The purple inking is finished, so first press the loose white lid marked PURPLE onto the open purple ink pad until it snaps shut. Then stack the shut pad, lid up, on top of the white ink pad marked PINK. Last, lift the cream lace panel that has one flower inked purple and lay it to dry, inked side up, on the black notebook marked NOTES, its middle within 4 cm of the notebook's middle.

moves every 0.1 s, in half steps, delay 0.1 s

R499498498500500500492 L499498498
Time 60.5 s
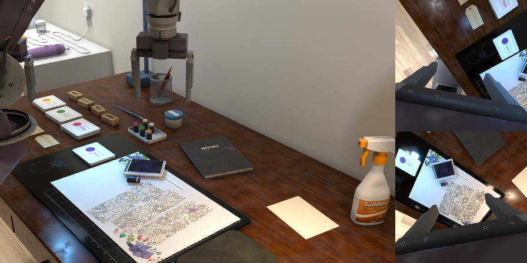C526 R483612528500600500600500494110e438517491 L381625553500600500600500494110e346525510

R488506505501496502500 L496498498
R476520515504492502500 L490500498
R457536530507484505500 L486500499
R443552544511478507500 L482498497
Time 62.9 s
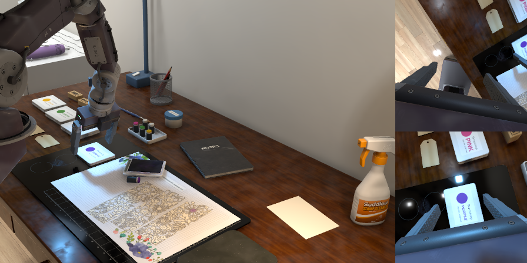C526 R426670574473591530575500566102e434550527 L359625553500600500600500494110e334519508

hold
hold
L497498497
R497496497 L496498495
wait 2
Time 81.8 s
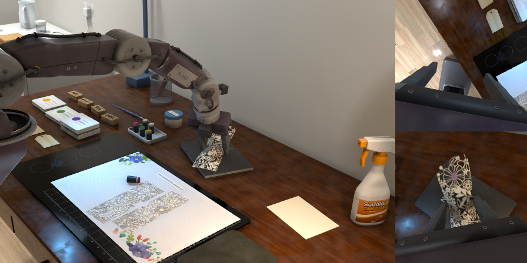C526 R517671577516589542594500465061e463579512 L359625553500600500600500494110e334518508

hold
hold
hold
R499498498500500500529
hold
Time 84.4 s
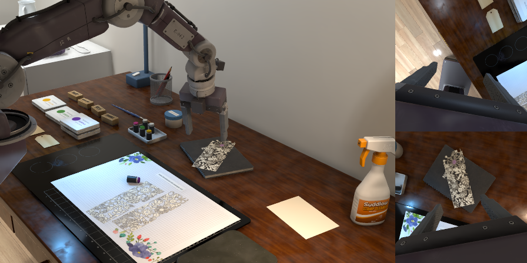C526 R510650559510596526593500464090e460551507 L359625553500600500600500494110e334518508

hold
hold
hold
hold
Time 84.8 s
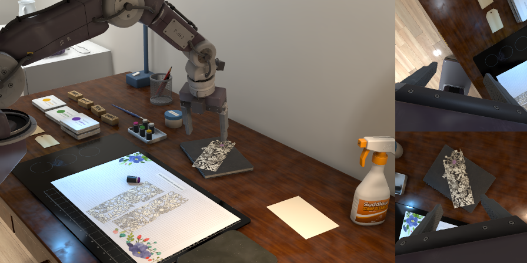C526 R510650559510596526593500464090e460551507 L359625553500600500600500494110e334518508

done
